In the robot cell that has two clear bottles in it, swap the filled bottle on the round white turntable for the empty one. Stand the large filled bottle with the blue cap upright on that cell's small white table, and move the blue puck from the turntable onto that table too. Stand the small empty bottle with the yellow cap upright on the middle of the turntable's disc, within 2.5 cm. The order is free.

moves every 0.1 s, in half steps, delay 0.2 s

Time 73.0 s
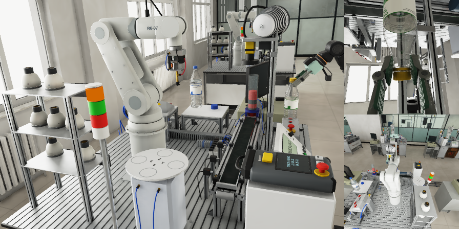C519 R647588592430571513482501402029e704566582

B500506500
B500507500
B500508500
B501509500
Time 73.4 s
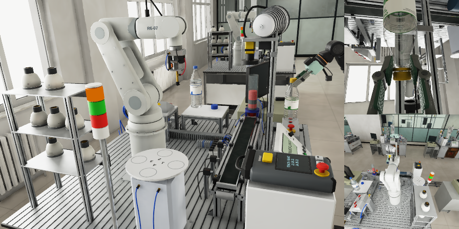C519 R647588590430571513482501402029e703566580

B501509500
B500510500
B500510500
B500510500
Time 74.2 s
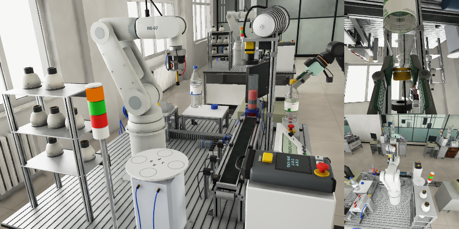C519 R643588582430571513482500402029e700566573

B500506500
B500505500
B500503501
hold
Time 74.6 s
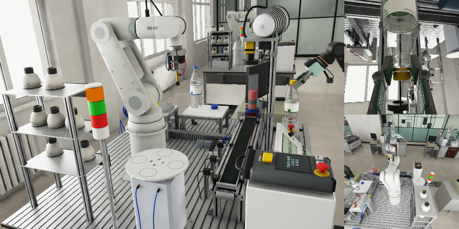C519 R642588580430571513482501402029e699566569

B500501500
B500502499
B500503500
B500505500
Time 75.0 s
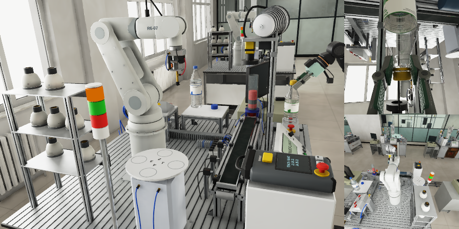C519 R642588579430571513482500402029e699566569

B500507500
B500508500
B500509500
B500510500
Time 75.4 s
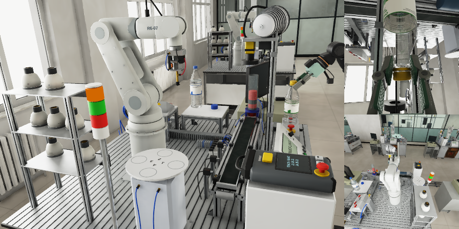C519 R641588577430571513482500402029e698566567

B500510500
B500510500
B500510500
B501510500
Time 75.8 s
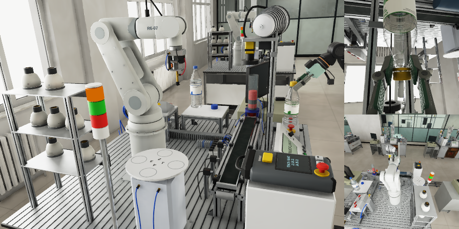C519 R640588572430571513482501402029e696566562

B501509500
B500508500
B499507500
B500506500
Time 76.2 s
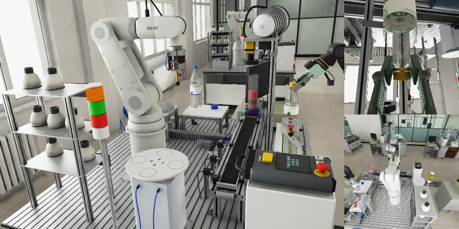C519 R638588569430571513482501402029e694566558

B501504500
B500503500
hold
hold
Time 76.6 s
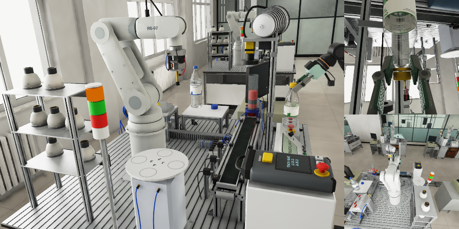C519 R637589567430571513482501402029e694566557

B500502500
B500504500
B500505500
B500506500
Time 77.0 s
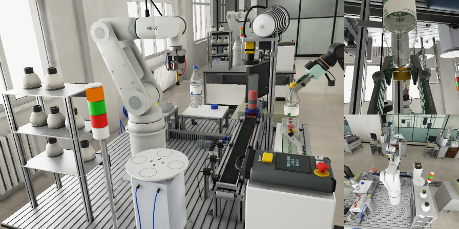C519 R637588566430571513482500402029e694566555

B500508500
B500510500
B500511500
B500511500
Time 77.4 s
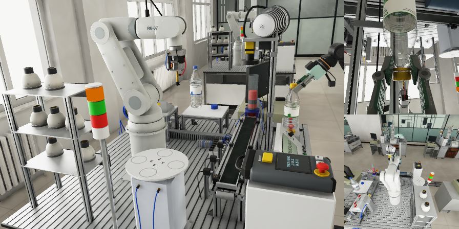C519 R636588563430571513482500402029e693566553

B500512500
B500514500
B501515500
B501515500
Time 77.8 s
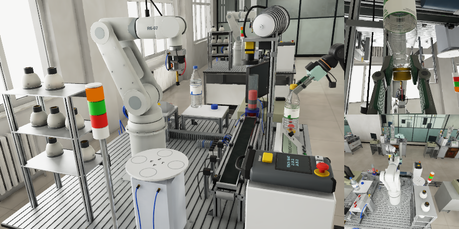C519 R634588559430571513482500402029e691566549

B500516500
B500516500
B500517500
B500517500
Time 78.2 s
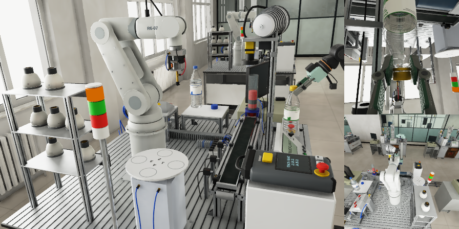C519 R632588552430571513482500402029e689566543

B500517500
B500517501
B500517500
B500517500
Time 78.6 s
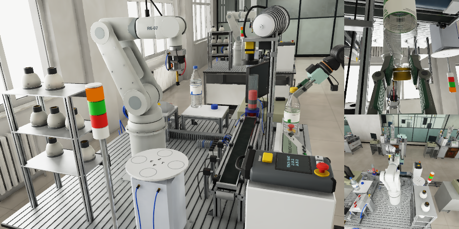C519 R629588544430571513482501402029e685566534

B501517500
B501516500
B500516500
B500515500
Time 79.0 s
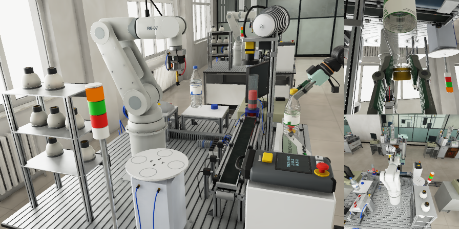C519 R626589538430571513482501402029e683566527

B500514500
B500512500
B500511500
B500511500
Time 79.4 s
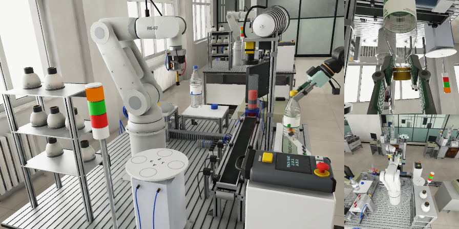C519 R624589532430571513482501402029e681566523

B500510500
B500508500
B500506500
B500505500
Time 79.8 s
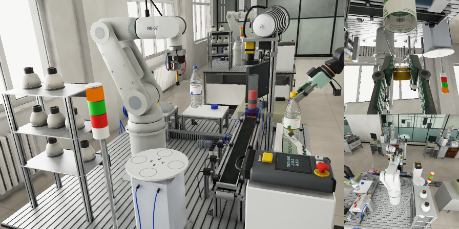C519 R622589528430571513482501402029e679566518

B500504500
hold
hold
hold
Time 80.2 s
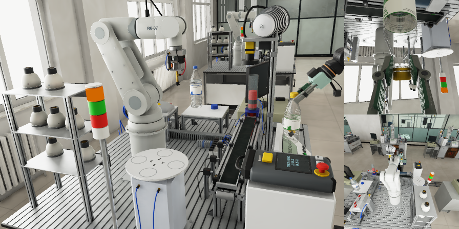C519 R622588526430571513482501402029e678566516

hold
hold
R483498495
R464494489500498500500
R434488480500496500500
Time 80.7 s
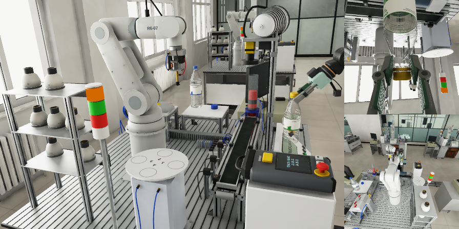C519 R622588527430571513482501402029e678566516

R410482474500494500500
R390478466500494500500
R375478461500494500500
R371476460499494501500
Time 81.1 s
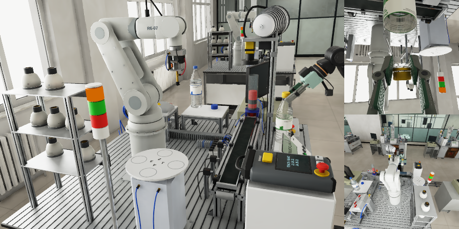C519 R610586523430571512484501401029e670564515

R371474460499492501500
R371474460499492501500
R370472461500492500500
R368472460500494500500
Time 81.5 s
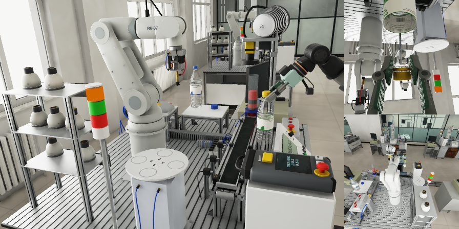C519 R588582516430571509488500401029e650558511

R368470460500494500500
R371470460499492501500
R371470460499492501500
R371470462499492501500
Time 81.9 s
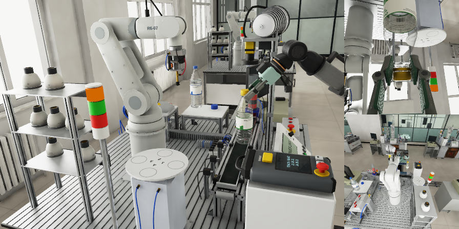C519 R562577508430571505493500400029e622551505

R370470461500494500500
R370474461501492501500
R370476458501492501500
R368482460499492501500
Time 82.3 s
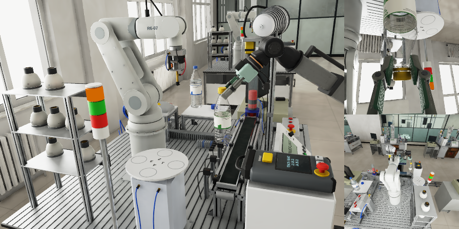C519 R539572502430571502497500400029e600545501

R368484460499494501500
R368488460499494501500
R368492460500492500500
R368494460500492500500
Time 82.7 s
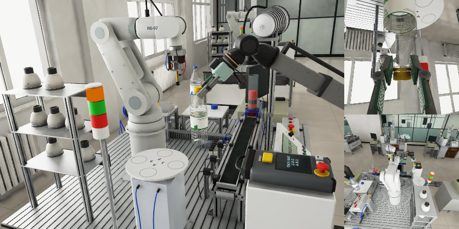C519 R519569496429571499501500400029e584542498

R368498460500492500500
R371504460499494501500
R378512463499494501500
R400532470
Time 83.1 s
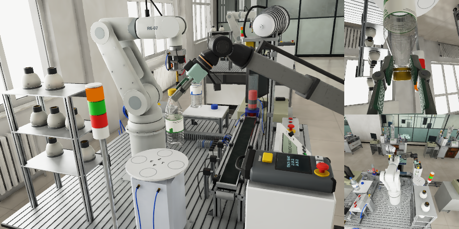C519 R493569488430571496506500400029e555539492

R427548479500496500500
R457556487
R479554494
R491544497
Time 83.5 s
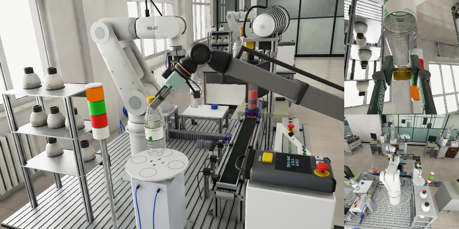C519 R479574484430571494508500400029e543543489

R497532500
R500518500
hold
hold
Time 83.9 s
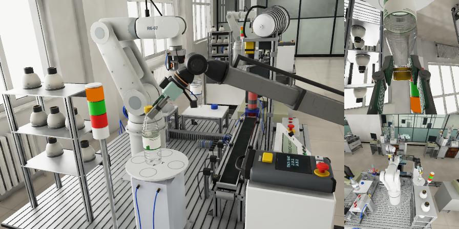C519 R477582484430571494508500400029e540551489

hold
R500502500500500500529
hold
hold
hold
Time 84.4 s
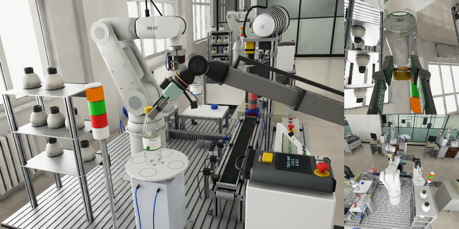C519 R477582484429570494508500400029e541551489

hold
hold
R500498500
R510488501
R527474503500500500503
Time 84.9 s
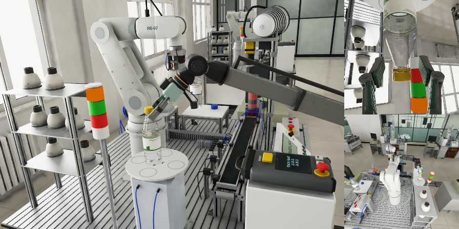C519 R477582484429570494508500400058e541551489

R553454505
R575440507500500500517
R599438508
R614442510500500500518
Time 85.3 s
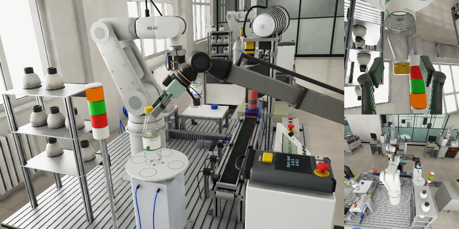C519 R483577484429570494508500400064e548546489

R619454510
R609464509501500499511
R585476508
R558484505
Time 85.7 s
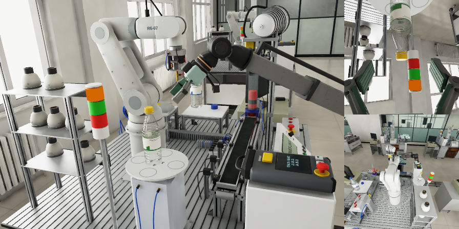C519 R500568485429570494508500400090e562540491

R533492503500500500500
hold
hold
hold
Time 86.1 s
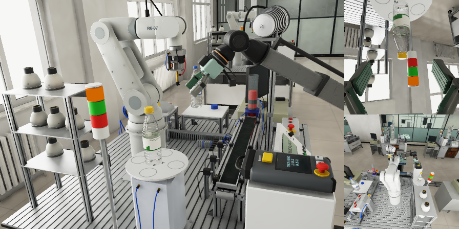C519 R512565486429571494508500400096e574537491

hold
hold
hold
hold
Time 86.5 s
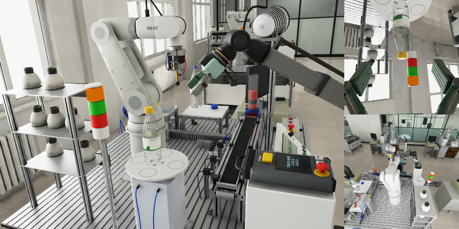C519 R512564486429571494508500400096e574537491

hold
hold
hold
hold
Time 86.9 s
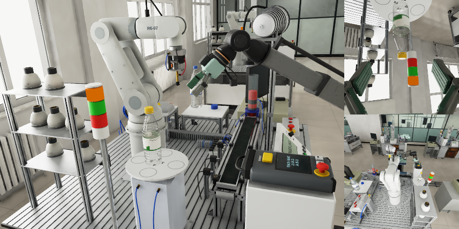C519 R512565486429571494508500400096e574537491

done
